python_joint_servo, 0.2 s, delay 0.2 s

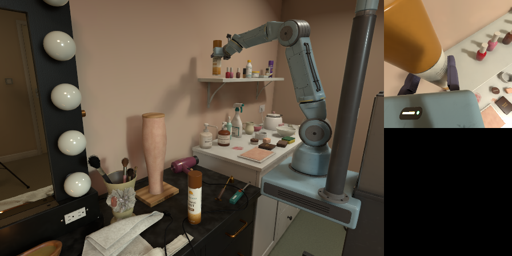R joints -12 13 -28 86 -52 16 -127, 667 -164 671, 86 -45 -26, -46 -89 0, 50. Torso joints 568. Base. Camera -147 991 555, 65 -72 -24, -74 -67 1
arm.servo_j([-0.208, 0.229, -0.485, 1.496, -0.914, 0.275, -2.218])
arm.gripper.move(0.050)
torso.move(0.568)
base.move(0.000, 0.000, 0.000)

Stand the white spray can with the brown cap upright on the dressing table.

arm.servo_j([-0.505, 0.032, -0.640, 1.722, -1.359, 0.386, -1.885])
arm.gripper.move(0.040)
